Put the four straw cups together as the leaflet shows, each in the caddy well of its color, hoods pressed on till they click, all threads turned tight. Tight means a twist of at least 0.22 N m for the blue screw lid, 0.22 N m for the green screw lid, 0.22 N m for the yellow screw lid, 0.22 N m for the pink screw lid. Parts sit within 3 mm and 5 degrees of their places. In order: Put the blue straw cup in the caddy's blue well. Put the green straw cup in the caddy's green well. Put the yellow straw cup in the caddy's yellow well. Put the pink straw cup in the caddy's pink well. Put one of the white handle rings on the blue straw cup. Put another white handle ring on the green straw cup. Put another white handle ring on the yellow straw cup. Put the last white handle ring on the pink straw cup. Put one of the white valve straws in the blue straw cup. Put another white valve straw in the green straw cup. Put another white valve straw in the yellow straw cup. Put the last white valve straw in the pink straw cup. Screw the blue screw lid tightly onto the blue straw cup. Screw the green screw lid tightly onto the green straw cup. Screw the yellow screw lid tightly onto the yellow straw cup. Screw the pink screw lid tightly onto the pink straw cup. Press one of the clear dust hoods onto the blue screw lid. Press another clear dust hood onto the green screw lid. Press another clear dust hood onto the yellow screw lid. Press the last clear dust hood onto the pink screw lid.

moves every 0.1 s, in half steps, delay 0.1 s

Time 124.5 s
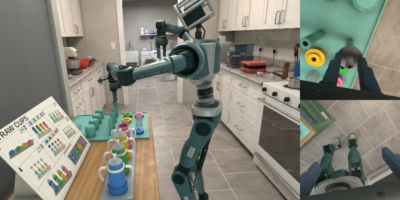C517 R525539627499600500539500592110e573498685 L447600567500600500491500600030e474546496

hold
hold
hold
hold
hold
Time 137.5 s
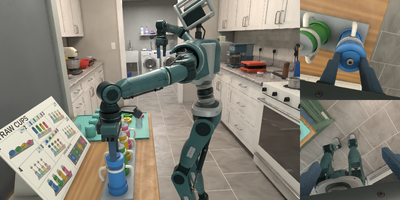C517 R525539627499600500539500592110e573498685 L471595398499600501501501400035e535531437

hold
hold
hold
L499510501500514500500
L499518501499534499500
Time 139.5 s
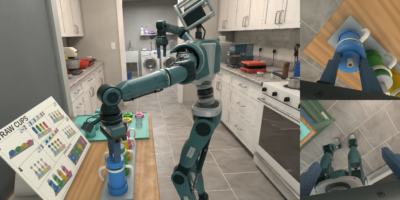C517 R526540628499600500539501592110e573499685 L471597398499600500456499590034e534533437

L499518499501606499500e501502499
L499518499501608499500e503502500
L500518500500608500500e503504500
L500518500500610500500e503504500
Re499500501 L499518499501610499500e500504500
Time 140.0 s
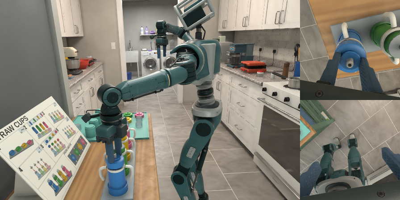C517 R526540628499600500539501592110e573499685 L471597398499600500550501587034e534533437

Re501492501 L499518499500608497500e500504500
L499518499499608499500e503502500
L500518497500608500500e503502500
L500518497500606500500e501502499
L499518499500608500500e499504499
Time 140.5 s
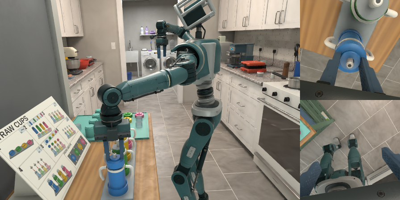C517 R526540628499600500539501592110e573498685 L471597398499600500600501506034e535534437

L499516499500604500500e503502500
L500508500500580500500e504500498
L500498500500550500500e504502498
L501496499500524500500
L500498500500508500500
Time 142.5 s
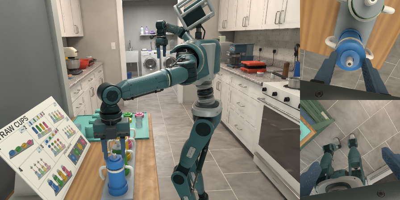C517 R525540627499600500539500592110e573498685 L471596398499600499598501520045e535533437

Re499500501 L500500500500386500500e497500500
L500500500499386501500
L500500500499384501500
Re499500501 L501500499500386500500e497502500
L500500500500386500500
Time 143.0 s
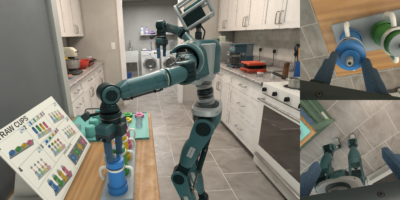C517 R525539627499600500539500592110e573499685 L471595398500600499530501595045e535533437

L499502501499386501500
L500502500499384501500
L500500500499384501500e499500499
L500498500500386500500
L499500501500386500500
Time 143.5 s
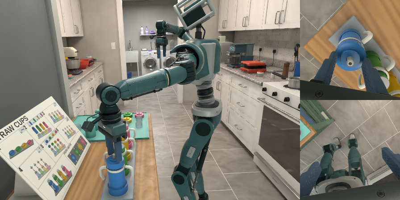C517 R525540627499600500539500592110e573499685 L471596398501600500432501573045e534533437

L500500500500386500500e499502499
Re503494500 L500500500499386501500
L500500500499386501500e503500497
L500500500500386500500
L499500501500386500500
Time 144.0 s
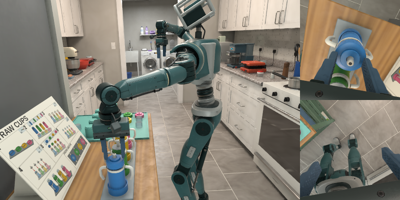C517 R525539627499600500539500592110e573498685 L471596398500600501403500477045e534532437

L499500501500386500500e501502499
L500504500499386501500
L500504500499386501500
L500504500500388500500e500500497
L499504499500396500500
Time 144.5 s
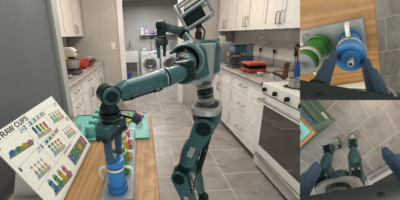C517 R525539627499600500539500592110e573498685 L470596398499600501472500404045e534532437

L499504499500434500500
L500502500500476500500
L500498500500496500500
L500498500
hold
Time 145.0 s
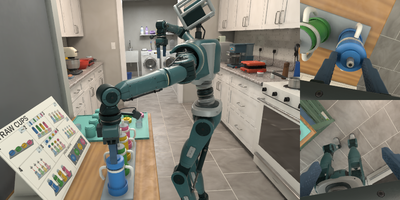C517 R525539627499600500539500592110e573498685 L470596398499600501512501401045e534532437

L500502500500500500474
hold
hold
hold
hold
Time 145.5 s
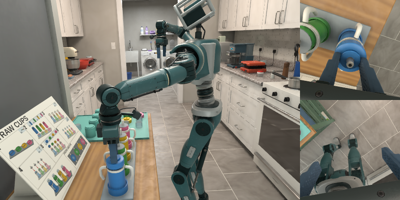C517 R525539627499600500539500592110e573498685 L470597398499600501512501401035e534532437

hold
L499510501500516500500
L499518501500534500500
L499520501500566500500
L499520501501594499500e501508499
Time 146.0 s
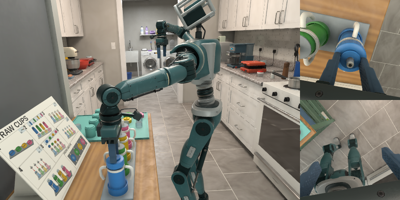C517 R526539628499600500539501592110e573498685 L470597398499600500500500400035e534532437

L500518500501606499500e504508498
L500518500500610497500e501506499
L500518500500610497500e500502500
L500518500499610499500e503502500
L500518500501610499500e503502500
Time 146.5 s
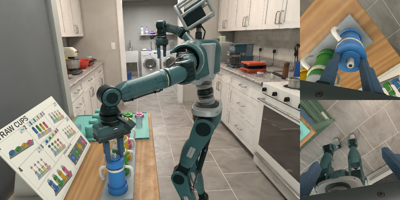C517 R526540628499600500539501592110e573498685 L470597399499600500414499448035e534533437

L500518500501610499500e503504500
Re499502501 L500518500501610499500e503506500
L500518500500612500500e503504500
L500518500501612499500e500502500
L500518500501610499500e501504501
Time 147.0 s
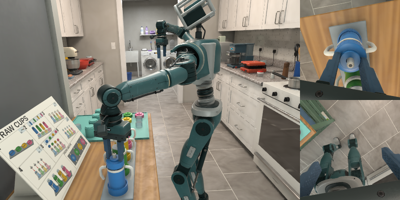C517 R526539628499600500539501592110e573498685 L471597399499600500406499535035e534533437

L500518500501610499500e500504500
L500518500501610499500e500504500
L500518500501610499500e500502500
L501518499501610499500e500506500
L501518499501610499500
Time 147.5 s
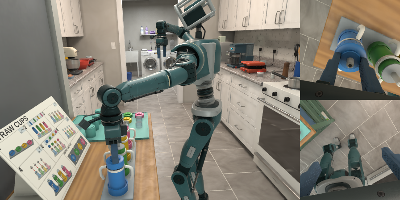C517 R526540628499600500539501592110e573498685 L471597398499600500489500599035e534534437

L500518500501610499500
L499518499501610499500
L499518499501612499500
L499518499501612499500e500506503
L499518499501610499500e499512501
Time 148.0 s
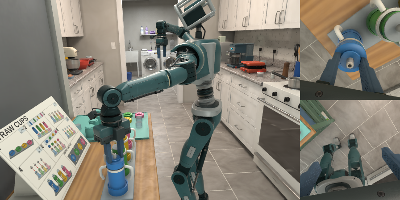C517 R526540628499600500539501592110e573498685 L471598398499600500578501562035e534534437

L499518499501610499500
L500518500500612500500
L500518500500610500500
L499516499501606499500
L499508499501580499500
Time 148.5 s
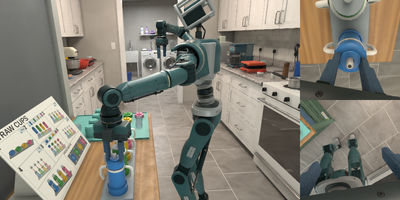C517 R526540628499600500539501592110e573498685 L471598398499600500595501468035e534534437

L500498500501550499500e504506501
L500496500500526500500
hold
hold
hold
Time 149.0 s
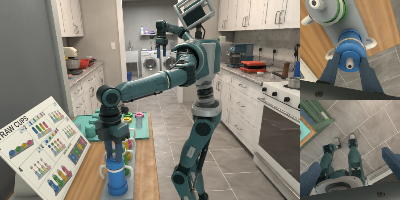C517 R525539627499600500539500592110e573498685 L470597398499600500579501439035e534535437

hold
L500500500500500500511
hold
hold
hold
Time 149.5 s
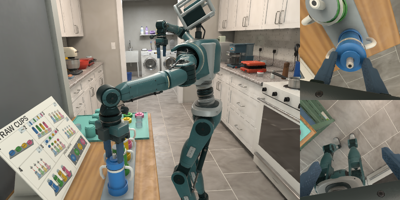C517 R525539627499600500539500592110e573498685 L470597398499600500579501439046e534535437

hold
hold
L500498500500454500500
L500494500500408500500
L500494500499388501500
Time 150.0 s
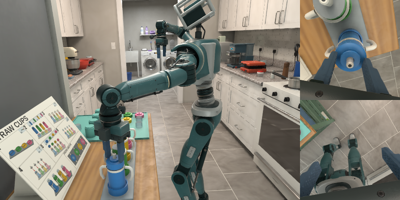C517 R525539627499600500539500592110e573498685 L470597398499600500591501458046e534534437

L500498500499386501500e503502500
L500500500499386501500
L501500499500386500500
L501500499500386500500e499500501
L500500500499386501500
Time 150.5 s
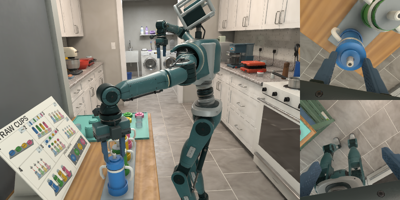C517 R525539627499600500539500592110e573498685 L470596398500600500587501549046e535534437

L499500501499386501500
L501500501500384500500e500502503
L500502500500384500500
L500502500499386501500
L500500500497386500500
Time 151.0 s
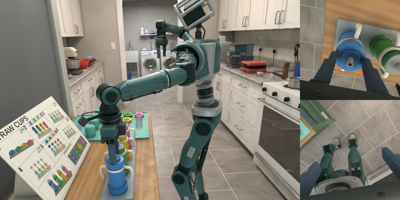C517 R525539627499600500539500592110e573498685 L470596398500600500489500599046e534534437

L500498500500384500500e497504503
L499500501500386500500
L500502500500386500500
L500500500499386501500
L501500501499386501500e503502503
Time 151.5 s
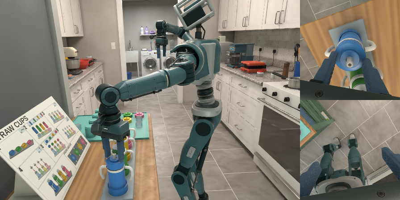C517 R525539627499600500539500592110e573499685 L470596398501600500408501540046e534533437

L501500501500384500500
L499500501500384500500
L499500501499386501500e500502500
L500500500499386501500
L501502499500386500500
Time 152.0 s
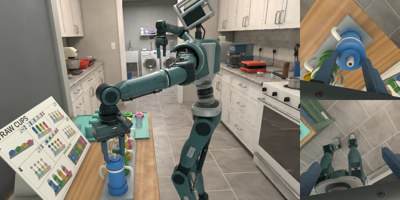C517 R525540627499600500539500592110e573498685 L470596398500600501420500439046e534533437

L500504500500386500500
L499506501499386501500e501502501
L500504500499396501500
L500502500500434500500
L500500500500476500500
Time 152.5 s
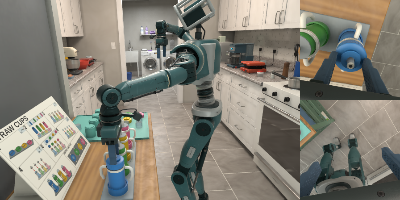C517 R525540627499600500539500592110e573499685 L470597398499600500500500400046e535533437

hold
hold
L500500500500500500473
hold
hold
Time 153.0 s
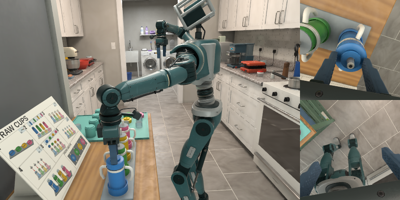C517 R525539627499600500539500592110e573499685 L470597398499600500511500401041e534533437

hold
hold
hold
L500510500500514500500
L499520501500534500500
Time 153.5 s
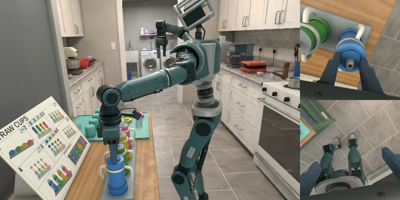C517 R525539627499600500539500592110e573499685 L470597398499600500510500401035e534533437

Re499500501 L500522503500566500500e500508500
L500520500501592499500e500510500
Re504494498 L500518500501604499500e500506500
L500518500500606497500e497504500
L499518501500608497500e499502501
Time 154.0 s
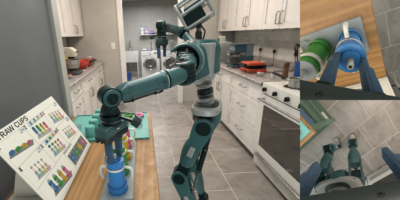C517 R526540628499600500539501592110e573498685 L470598399499600500443499418035e534534437

L500518500501608499500e501502501
L500518500501608499500e500502500
L500518500501608499500e497504500
L500518500501608499500e501504501
L500518500500608500500e501504499
